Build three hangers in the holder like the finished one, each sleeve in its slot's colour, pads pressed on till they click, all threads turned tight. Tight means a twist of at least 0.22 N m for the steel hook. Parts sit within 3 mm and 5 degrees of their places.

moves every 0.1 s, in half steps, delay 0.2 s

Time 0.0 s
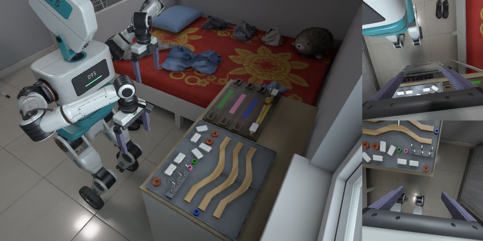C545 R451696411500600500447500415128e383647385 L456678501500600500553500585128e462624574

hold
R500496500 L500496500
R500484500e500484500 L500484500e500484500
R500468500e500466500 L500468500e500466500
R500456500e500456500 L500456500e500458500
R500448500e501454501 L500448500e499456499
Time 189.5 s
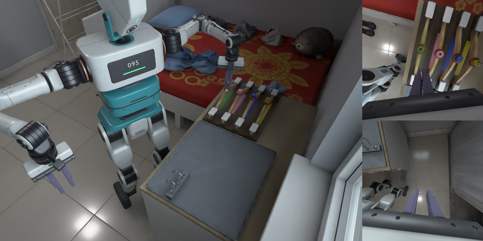C545 R399695357500600500428500431026e334636394 L559714527500600499598500479003e516652589

L512494541503512500500
L509496527503508500500
L508498517500506500500
hold
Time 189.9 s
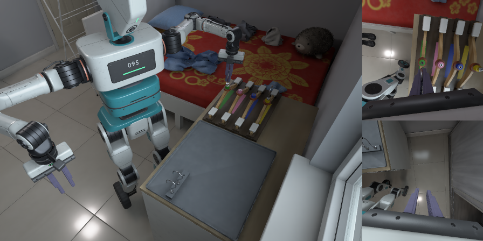C545 R399695357500600500428500431026e334636394 L561712537500600500595500469003e510652592

hold
hold
hold
L503504509
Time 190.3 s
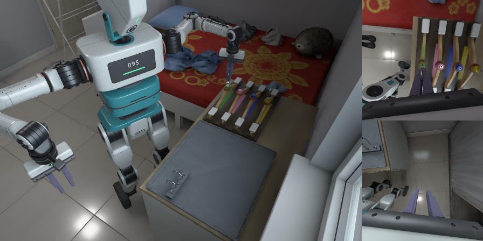C545 R399695357500600500428500431026e334636394 L562712539500600500595500468003e509652592

L505510514e491508503
L503512511
L501512504
L501510501
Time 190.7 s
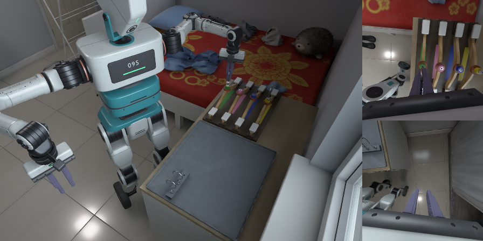C545 R399695357500600500428500431026e334636394 L562714540500600500595500468003e508653593

L501508501
L500508500
L500508500
hold
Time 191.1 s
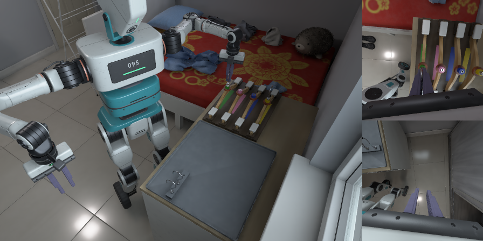C545 R399695357500600500428500431026e334636394 L562716541500600500595500468003e508652593

hold
hold
L499506499500538500500
L499504499500578500500e499498501
L499504499500590500500
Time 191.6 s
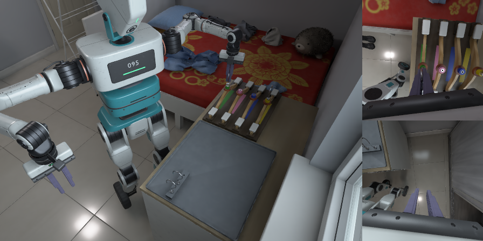C545 R399695357500600500428500431026e334636394 L562716541500600500590500457003e508652593

L499504499500592500500e500498500
L499504499500594500500
L499504499500594500500e499496501
L499504499500592500500
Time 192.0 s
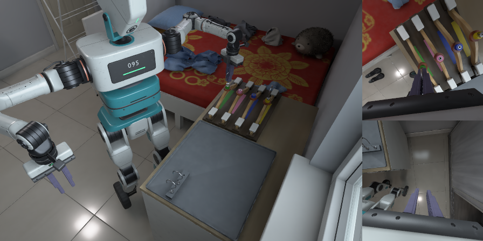C545 R399695357500600500428500431026e334636394 L562716541500600500542500409003e508651593

L499502499500592500500e500496500
L499502499500594500500
L499502499500586500540e500498500
L500502500500554500540
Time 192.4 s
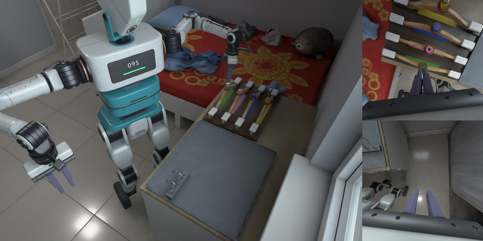C545 R399695357500600500428500431026e334636394 L562716541500600500473500404003e508650593

L500502500500522500540
L500502500500506500540
L500500500500500500529
hold
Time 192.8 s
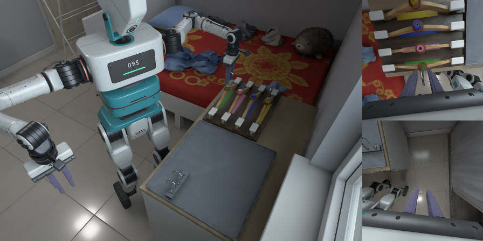C545 R399695357500600500428500431026e334636394 L562717541500600500449500414052e508650593

hold
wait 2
L500500500500456500500
L500500500500410500500e501504499
L500500500500396500500
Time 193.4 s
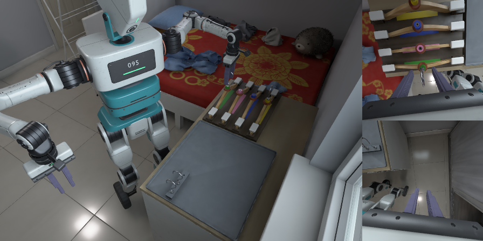C545 R399695357500600500428500431026e334636394 L562717541500600500454500411062e508649593

L500500500500396500500e500508500
L500500500500396500500
L500500500500394500500e497512500
L500500500500394500500
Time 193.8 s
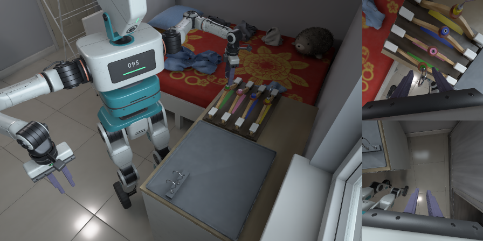C545 R399695357500600500428500431026e334636394 L562717541500600500521500402062e508650593

L500500500500396500500e501504499
L499500499500396500500e501508499
L500500497500396500500
L500500500500394500500e501506499
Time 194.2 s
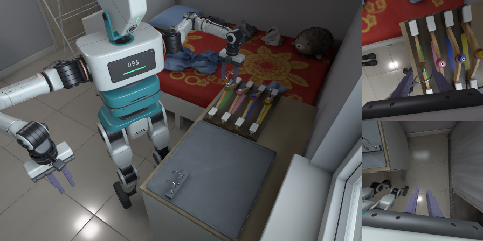C545 R399695357500600500428500431026e334636394 L562717541500600500590500457062e508653593

L499500501499394501500e499512499
L500500500499396501500
L500500500500396500500e503506497
L500500500500396500500e499512499
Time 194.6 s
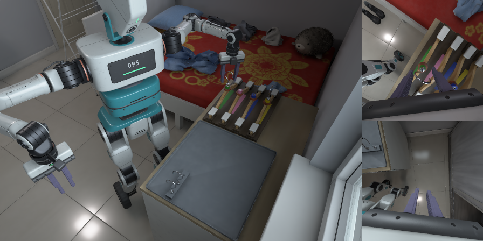C545 R399695357500600500428500431026e334636394 L562716541500600500593500535062e508654592

L500500500500394500500
L500500500500394500500e500512497
L500500500500396500500
L500500500499396501500e503508497
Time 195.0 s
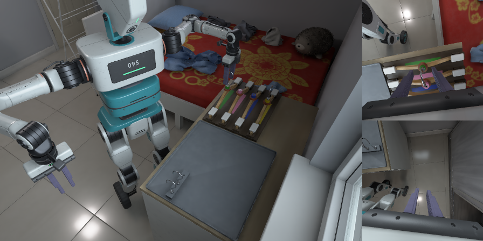C545 R399695357500600500428500431026e334636394 L562716541500600500548500588062e508655592

L500500500499396501500e503492500
L500500500500396500500
L500500500500394500500
L500500500500394500500
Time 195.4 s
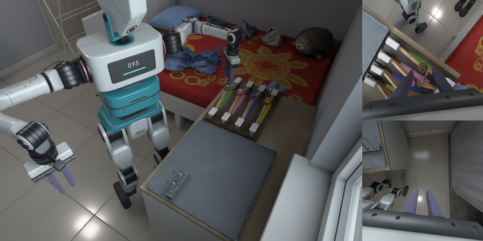C545 R399695357500600500428500431026e334636394 L562716541500600500470500595062e508656592

L500500500500396500500e501506499
L500500500500396500500
L500500500500394500500e499512499
L500500500500394500500
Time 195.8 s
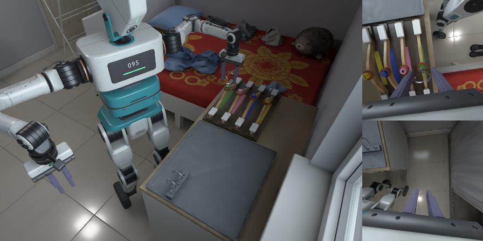C545 R399695357500600500428500431026e334636394 L562717541500600500406500535062e508656592

L500500500500402500460e499512499
L500500500500438500460
L500500500499484499460
L500500500500540500500
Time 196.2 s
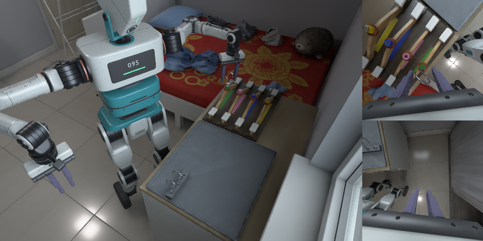C545 R399695357500600500428500431026e334636394 L562716541500600500407500462062e508658592

L500500500500584500460e503490500
L500500500500602500468
L500500500500606500500e497496503
L500500500500606500500
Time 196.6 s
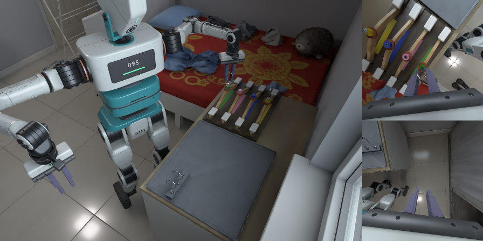C545 R399695357500600500428500431026e334636394 L562716541500600500400500500005e508656592

L501500499500604500500e501492501
L501500499500604500500
L500500500500606500500e499496501
L500500500500606500500
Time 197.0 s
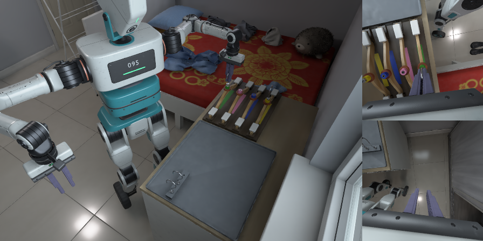C545 R399695357500600500428500431026e334636394 L562717541500600500424500565003e508655592

L500500500500606500500e497496503
L500500500500606500500
L500500500500604500500e497496503
L500500500500604500500
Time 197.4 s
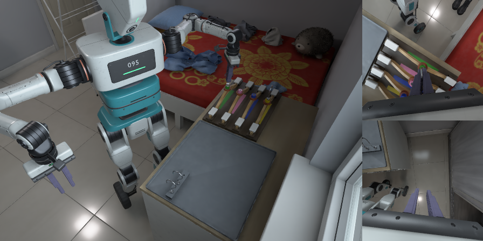C545 R399695357500600500428500431026e334636394 L562717541500600500505500600003e508653592

L500500500500606500500e497494503
L500500500500606500500
L500500500500604500500e497496503
L500500500500604500500
